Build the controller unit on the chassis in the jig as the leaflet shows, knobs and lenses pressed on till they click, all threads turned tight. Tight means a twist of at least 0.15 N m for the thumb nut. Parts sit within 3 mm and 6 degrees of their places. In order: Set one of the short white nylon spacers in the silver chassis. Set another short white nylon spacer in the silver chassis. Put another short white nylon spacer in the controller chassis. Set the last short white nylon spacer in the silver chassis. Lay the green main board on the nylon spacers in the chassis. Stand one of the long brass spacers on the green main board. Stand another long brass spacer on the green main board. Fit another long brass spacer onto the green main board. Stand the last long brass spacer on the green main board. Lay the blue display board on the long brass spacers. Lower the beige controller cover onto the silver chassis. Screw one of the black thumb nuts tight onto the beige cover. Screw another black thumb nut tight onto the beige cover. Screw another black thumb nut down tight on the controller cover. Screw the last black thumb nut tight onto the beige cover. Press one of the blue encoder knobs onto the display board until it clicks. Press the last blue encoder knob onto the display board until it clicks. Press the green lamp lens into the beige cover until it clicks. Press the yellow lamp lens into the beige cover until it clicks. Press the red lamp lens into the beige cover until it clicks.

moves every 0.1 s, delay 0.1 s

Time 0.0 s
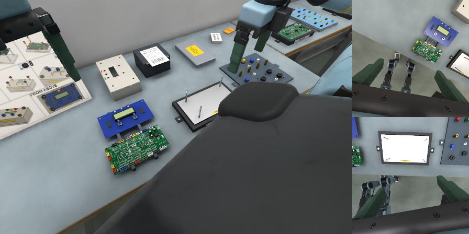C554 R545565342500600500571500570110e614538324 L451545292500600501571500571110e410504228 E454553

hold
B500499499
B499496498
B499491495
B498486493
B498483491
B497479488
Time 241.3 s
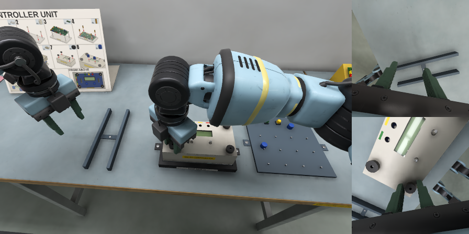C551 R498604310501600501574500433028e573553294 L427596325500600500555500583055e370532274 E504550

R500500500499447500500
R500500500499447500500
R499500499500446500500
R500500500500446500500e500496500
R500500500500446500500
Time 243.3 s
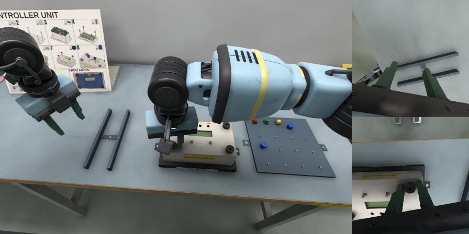C551 R498604310501600500402501478028e573546295 L427596325500600500555500583055e370532274 E504550

R500500500500446500500e501496500
R500500500500446500500
R500500500500450500483
R500500500500470500500
R500500500500495500500
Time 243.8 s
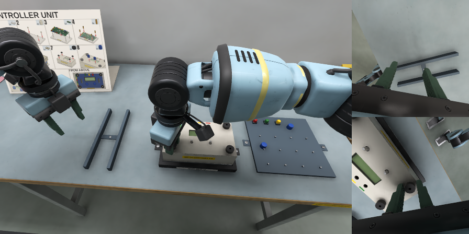C551 R498604310501600501464501407021e573546295 L427596325500600500555500583055e370532274 E504550

R500500500500523500500
R500500500500544500500e501499500
R500500500500552500500
R500500500500554500500
R500500500500553500500e500501500
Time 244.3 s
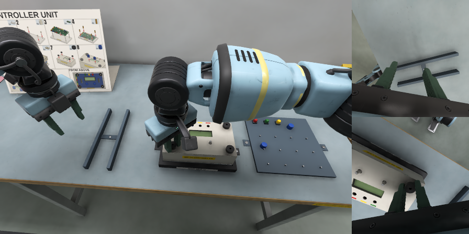C551 R498604310501600501415502448020e573546295 L427596325500600500555500583055e370532274 E504550

R500500500500553500500
R500500500501554500500
R500500500501554500500e500501500
R500500500500554500500
R500500500500553500500
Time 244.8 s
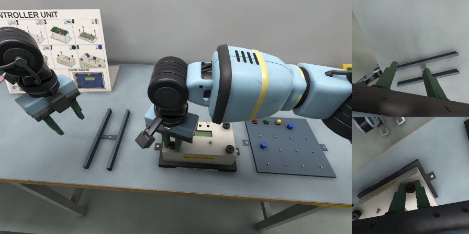C551 R498604310502600501411501546020e573547295 L427596325500600500555500583055e370532274 E504550

R499500500500553500500e499501500
R499500500500553500500
R499500500501554500500
R499500500501554500500
R499500500500553500500e500500500
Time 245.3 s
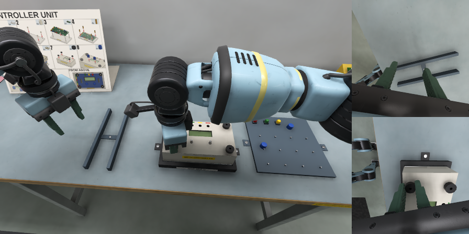C551 R498604310502600500493500600020e573548295 L427596325500600500555500583055e370532274 E504550

R499500500500554500500
R499500500501554500500
R499500500501554500500
R499500500501554501500e501502500
R499500500501553501500
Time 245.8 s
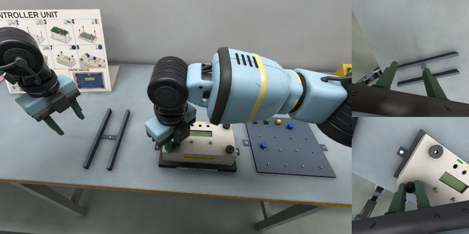C551 R498604310501600500587499549020e573550295 L427596325500600500555500583055e370532274 E504550

R500500500501553500500
R500500500500554500500e499501500
R500500500500554500500
R500499500500554500500
R500499500501554500500
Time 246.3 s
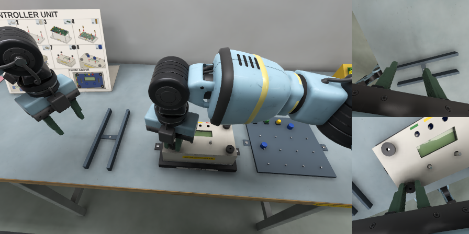C551 R498604310501600500592499460020e573551295 L427596325500600500555500583055e370532274 E504550

R500499500501553500500
R500499500500554500500e499501500
R500499500500550500500
R500499500500531500500
hold
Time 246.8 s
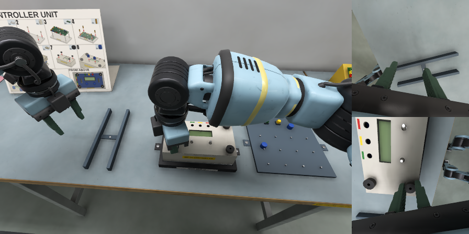C551 R498604310501600500521500402020e573553294 L427596325500600500555500583055e370532274 E504550

R500499500500502500500
hold
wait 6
R500498500500499500510
R500498500500494500508
R500498500500476500500
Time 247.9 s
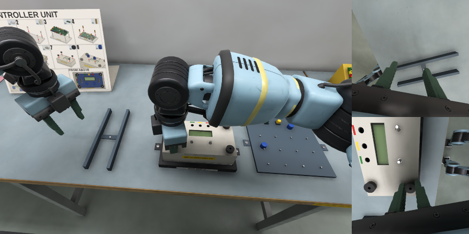C551 R498604310501600500517500401020e573554294 L427596325500600500555500583055e370532274 E504550

R500498500500457500500
R500498500500448500500e500493501
R500498500500446500500
R500501500499446500500
R500501500499447500500
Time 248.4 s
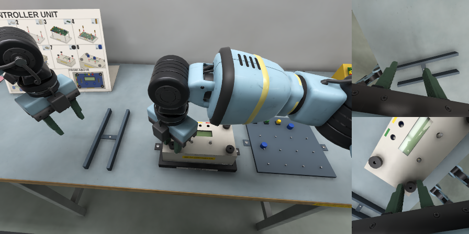C551 R498603310501600501581500441028e573552295 L427596325500600500555500583055e370532274 E504550

R500501500500446500500e501495500
R500500500500446500500
R500500500500446500500
R500500499500447500500e499495501
R500500500500446500500
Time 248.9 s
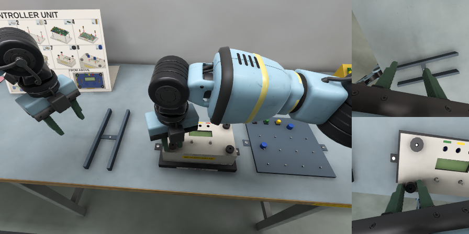C551 R498604310501600500593499538028e573551295 L427596325500600500555500583055e370532274 E504550

R501500500500446499500
R500500500500446499500
R500500500499447500500e499496500
R500500500499446500500
R500500500500446500500
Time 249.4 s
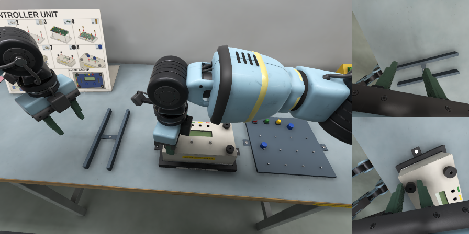C551 R498604310502600500516500599028e573549295 L427596325500600500555500583055e370532274 E504550

R500500500500446500500
R500500500500447500500e499495501
R500500500500447500500
R500500500500446500500
R500499500500446500500
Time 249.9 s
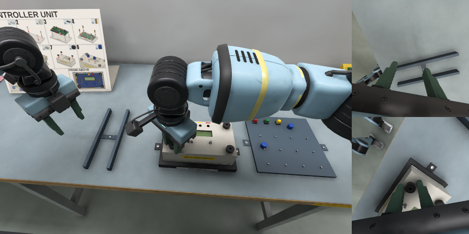C551 R498604310502600501424501565028e573547295 L427596325500600500555500583055e370532274 E504550

R500500500499446500500e500496500
R500500500499446500500
R500500500500446500500
R500500500500447500500
R500500501500447500500e500496500
